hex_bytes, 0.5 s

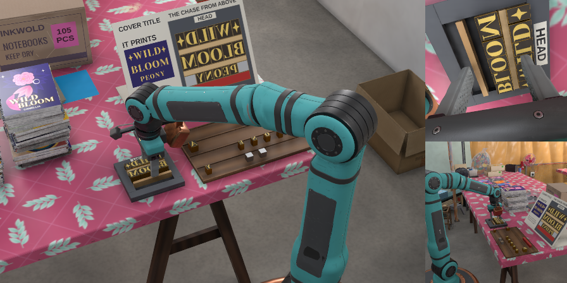R -179 1326 1402, -3 100 7, -41 -8 91, 60. Camera 1378, 0 66 75, 100 1 0

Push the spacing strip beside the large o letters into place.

81983D8277BA7F57F62E7
